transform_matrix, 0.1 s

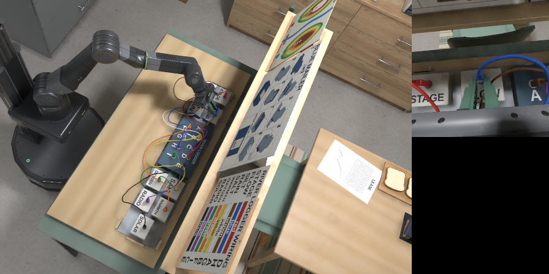R 769 241 89, 58 0 -82, -1 -100 0, 11. Base. Camera 859 -644 1667, -4 43 -90, 90 41 16
matrix: 0.817 -0.008 0.576 0.769 -0.008 -1.000 -0.003 0.241 0.576 -0.002 -0.817 0.089; gripper: 0.011
base: 0.000 0.000 0.000

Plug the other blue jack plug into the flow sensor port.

matrix: 0.818 -0.008 0.576 0.769 -0.008 -1.000 -0.003 0.240 0.576 -0.002 -0.818 0.077; gripper: 0.000
